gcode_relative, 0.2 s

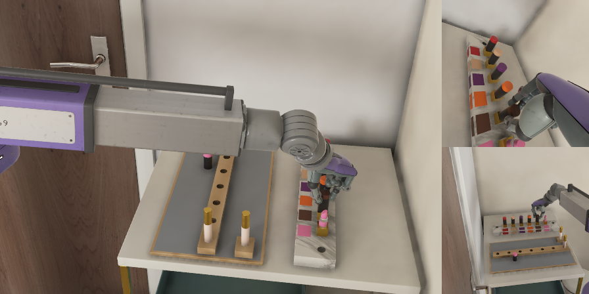R 738 387 906, 0 0 -100, 51 86 0, 16, tips 15 30 122, 24 62 123, 5 61 123, -8 28 65, -17 30 56. Base. Camera 874 -530 1619, -31 77 -55, 93 37 0

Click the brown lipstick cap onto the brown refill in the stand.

G91 G1 X0.5 Y-0.2 Z4.3 A0.0 B0.0 C0.0 S16.7
M100 (thumb) -0.2 -1.0 -0.1
M100 (index) -0.3 1.2 0.2
M100 (middle) 0.3 2.0 0.2
M100 (ring) 1.0 0.0 -0.9
